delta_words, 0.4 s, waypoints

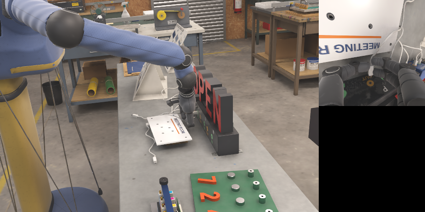R 75 636 1415, 1 87 50, -13 -50 86, 4, tips 0 -16 158, 15 7 161, -15 13 161. Base. Camera 673, -3 37 93, 100 8 0

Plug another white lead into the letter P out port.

R right 2 away 1 tipaway 0 close 4t500513493i500488493m500488494 B500500500
